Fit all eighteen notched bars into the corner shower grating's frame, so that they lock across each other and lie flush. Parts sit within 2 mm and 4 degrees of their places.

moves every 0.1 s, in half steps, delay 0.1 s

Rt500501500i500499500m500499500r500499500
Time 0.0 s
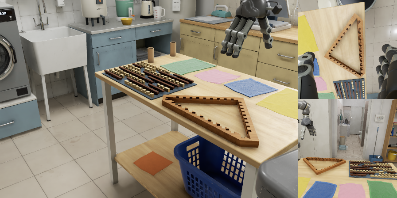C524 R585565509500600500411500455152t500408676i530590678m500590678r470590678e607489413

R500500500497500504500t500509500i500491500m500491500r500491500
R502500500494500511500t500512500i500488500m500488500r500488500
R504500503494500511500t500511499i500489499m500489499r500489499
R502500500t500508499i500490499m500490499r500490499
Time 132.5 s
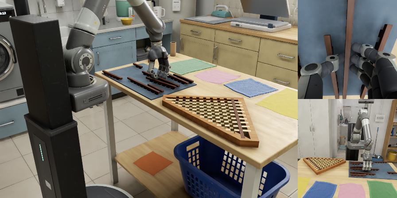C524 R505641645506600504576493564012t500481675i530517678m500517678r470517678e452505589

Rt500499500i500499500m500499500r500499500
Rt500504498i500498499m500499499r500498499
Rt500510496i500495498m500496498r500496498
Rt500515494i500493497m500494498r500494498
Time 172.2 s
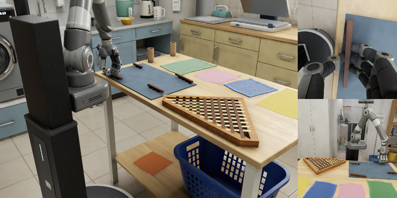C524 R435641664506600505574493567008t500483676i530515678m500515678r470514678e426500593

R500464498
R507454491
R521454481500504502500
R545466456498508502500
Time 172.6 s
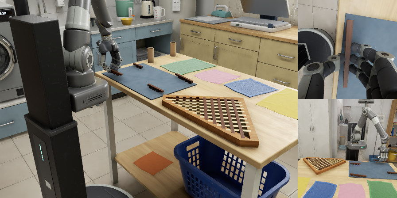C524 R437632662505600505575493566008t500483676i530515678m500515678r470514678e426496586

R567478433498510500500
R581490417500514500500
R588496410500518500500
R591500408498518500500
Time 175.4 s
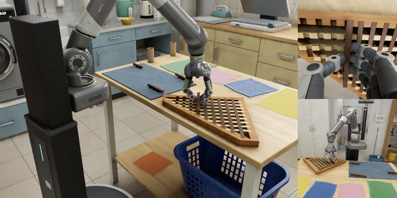C524 R549634550508600499599491487008t500483676i530515678m500515678r470514678e467502560

R496510499498496498500
R498512500
R500512500
R500510500
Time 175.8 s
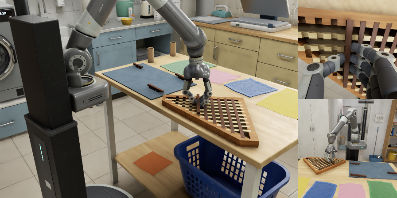C524 R548636550509600499599490489008t500483676i530515678m500515678r470514678e468503560

R498506500
R498506500
R500506500
hold
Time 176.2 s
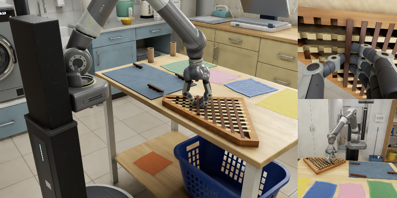C524 R548638550509600499599490489008t500484676i530515678m500515678r470514678e468503561

hold
Rt500511496i500494498m500493497r500494497
Rt500504498i500498499m500498499r500498499
Rt500499500i500501500m500501500r500501500
Rt500498500i500502500m500502500r500502500
Rt500497500i500503500m500503500r500503500
Rt500496500i500504500m500504500r500504500
Rt500495500
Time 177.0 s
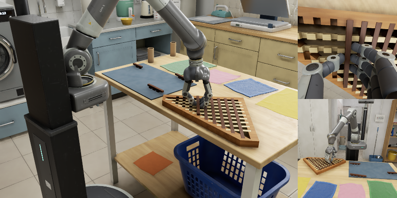C524 R548638550509600499599490489012t500482676i530518678m500517678r470517678e468503561

Rt500495500i500501500
Rm500502500r500502500
Rt500497500m500502500
Rr500502500
Rt500498501
R500496500t500498501r500502501
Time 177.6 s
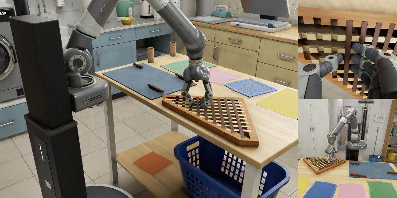C524 R548638550509600499599490489019t500477675i530520678m500520678r470519678e468503561

R499480504500502500500m500502501
R498464512500506500500m500501500
R492462539500522500500t500501500
R486470567500540500500t500504500i500498500m500497500r500497499
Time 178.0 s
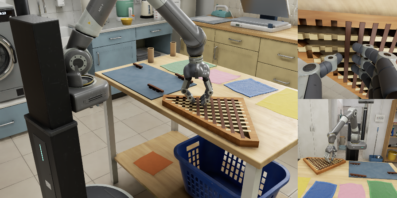C524 R548632552510600498598490484022t500476676i530520678m500521678r470521679e464501562

R483482586500556502500t500504499i500499500m500498500
R482492594500568502500t500503500i500499500m500497500
R482500594500574500500t500504499i500498500r500497500
R482500594500578500500t500501500i500500501m500499500r500499500
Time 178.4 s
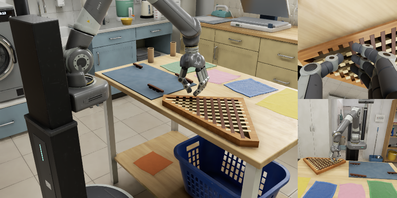C524 R544629571507600495581491442016t500479676i530518678m500519678r470519678e459501575

R482500592502582500500
R482502592502584500500
R484500591502584500500i500500499
R483500588502584500500
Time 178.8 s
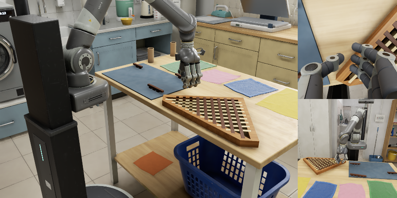C524 R540629589504600492538491408014t500480676i530519679m500518678r470518678e456505586

R483500588502584500500
R482500590502586500500
R481502596500586500500
R479502600500584500500
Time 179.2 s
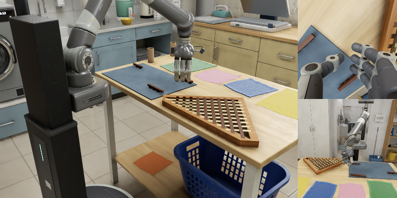C524 R536629612498600493465492407015t500480676i530518678m500518678r470518678e451514603

R479504600502578500500
R481508598502570500500
R486518579500552500500
R490528553500532498500
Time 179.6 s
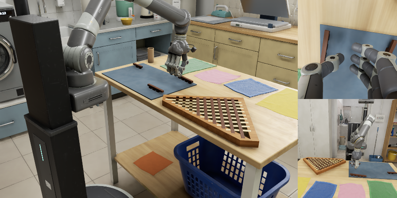C524 R531630634494600495420492440015t500480676i530518678m500518678r470518678e447523616

R494522525502516498500
R497510508
R500502500
hold
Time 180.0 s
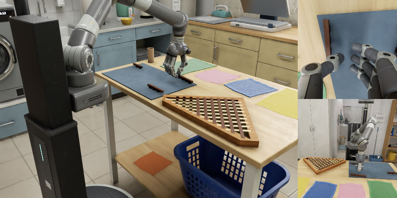C524 R530634640494600496414493449015t500480676i530518678m500518678r470518678e447525618

hold
R513502506
R532506517
R546508527
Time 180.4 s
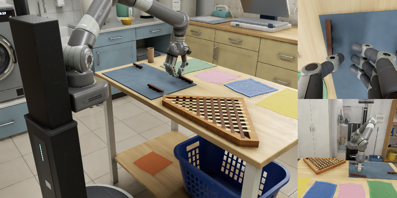C524 R533635641494600496414493449015t500480676i530518678m500518678r470518678e449528619

R552510530
R537512522
R515512508
R502512500
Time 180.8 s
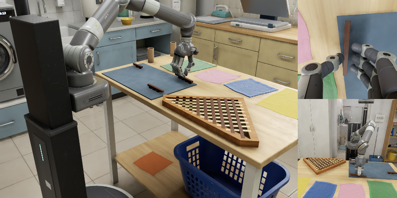C524 R541637646494600496414493449015t500480676i530518678m500518678r470518678e456535621

R500516498
R500518500500502500500
R500514500m500499500
R500506500t500504500i500496500m500495500r500495500
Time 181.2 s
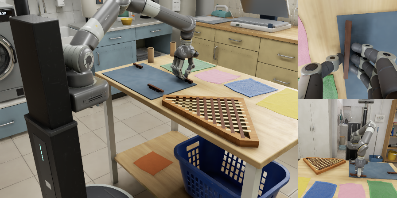C524 R541641646494600496414493450015t500480676i530518678m500518678r470518678e457536621

hold
Rt500504500m500495500
Rt500501500i500501500m500499500r500499500
Rt500506497i500498499m500497498r500498498
Rt500511495i500495498m500494497r500495497
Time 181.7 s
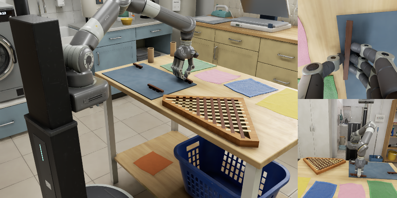C524 R541641646494600496414493450010t500482676i530516678m500515679r470515678e457536621

Rt500514493i500493497m500492496r500493497
Rt500513495
hold
Rm500493498
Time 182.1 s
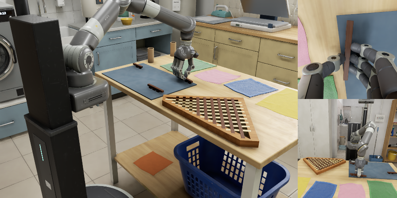C524 R541641646494600496414493450008t500484675i530515677m500515678r470514677e457536621

Ri500494498
hold
hold
R500490500
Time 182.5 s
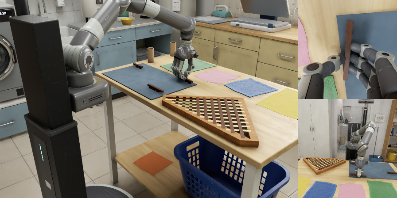C524 R541641646494600496414493450008t500484675i530516677m500515678r470514678e457536621

R500474500
R499460492500496500500
R499454482500490500500
R500460458500476500500
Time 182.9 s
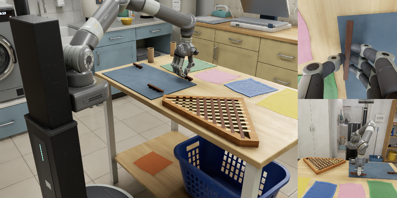C524 R541635645494600496415493448008t500484675i530516677m500515678r470514678e456532619

R501472427500458502500
R500484403500440502500
R500492393500426500500
R498498394498420500500
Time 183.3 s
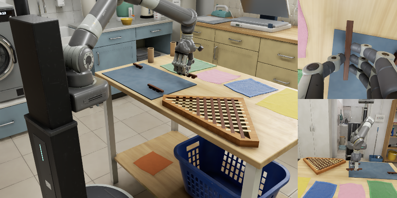C524 R541629627496600495440493420008t500484675i530516677m500515678r470514678e455520608

R499500401498418502500
R498500405498418502500
R498498407498418500500
R498498407498418500500
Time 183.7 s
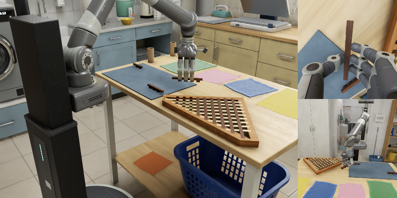C524 R541629605500600493500493400008t500484675i530516677m500515678r470514678e456509594

R500498407498418500500
R500500405500416500500
R498498403500418500500
R498498403498420500500
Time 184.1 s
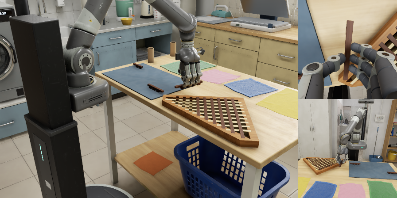C524 R541629584505600494560492420008t500484675i530516677m500515678r470514678e457502578

R498500403498422500500
R499502401500428500500
R501506401500438500500
R500514417500450500500
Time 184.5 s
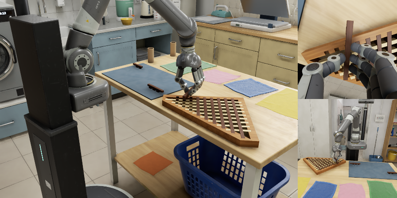C524 R541630562508600498594491466008t500484675i530516677m500515678r470514678e458498564

R498522445500468500500
R499522469498484500500
R500512488
hold
